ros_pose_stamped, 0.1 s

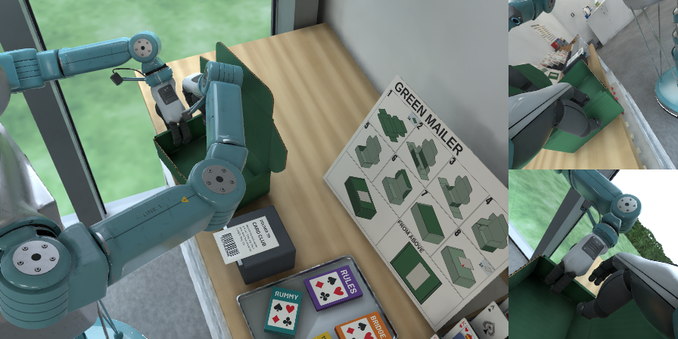R 541 113 934, 6 5 -100, 13 99 6, 47, tips 15 14 125, 21 75 125, 4 78 125. L 485 144 859, 0 -5 -100, 5 100 -5, 4, tips 16 -43 122, 22 -62 124, 4 -63 123. Base. Camera 70 -698 1908, 38 49 -79, 79 -62 -1
right_pose: {position: {x: 0.5414, y: 0.1129, z: 0.9339}, orientation: {x: 0.064, y: 0.997, z: 0.029, w: 0.029}}
right_gripper: {position: 0.0472}
right_thumb: {thumb_x: 0.0151, thumb_y: 0.0144, thumb_z: 0.1247}
right_index: {index_x: 0.0209, index_y: 0.0752, index_z: 0.1254}
right_middle: {middle_x: 0.0043, middle_y: 0.0780, middle_z: 0.1253}
left_pose: {position: {x: 0.4848, y: 0.1442, z: 0.8588}, orientation: {x: 0.025, y: 0.999, z: -0.027, w: 0.001}}
left_gripper: {position: 0.0036}
left_thumb: {thumb_x: 0.0157, thumb_y: -0.0435, thumb_z: 0.1223}
left_index: {index_x: 0.0219, index_y: -0.0617, index_z: 0.1239}
left_middle: {middle_x: 0.0039, middle_y: -0.0626, middle_z: 0.1227}
base: {forward: 0.0000, left: 0.0000, turn_left: 0.000}

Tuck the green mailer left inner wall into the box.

right_pose: {position: {x: 0.5436, y: 0.1318, z: 0.9319}, orientation: {x: 0.041, y: 0.998, z: 0.034, w: 0.034}}
right_gripper: {position: 0.0394}
right_thumb: {thumb_x: 0.0151, thumb_y: 0.0184, thumb_z: 0.1247}
right_index: {index_x: 0.0209, index_y: 0.0702, index_z: 0.1254}
right_middle: {middle_x: 0.0043, middle_y: 0.0730, middle_z: 0.1253}
left_pose: {position: {x: 0.4848, y: 0.1442, z: 0.8578}, orientation: {x: 0.025, y: 0.999, z: -0.027, w: 0.001}}
left_gripper: {position: 0.0000}
left_thumb: {thumb_x: 0.0188, thumb_y: -0.0676, thumb_z: 0.1102}
left_index: {index_x: 0.0207, index_y: -0.0465, index_z: 0.1180}
left_middle: {middle_x: 0.0041, middle_y: -0.0556, middle_z: 0.1198}
base: {forward: 0.0000, left: 0.0001, turn_left: 0.000}
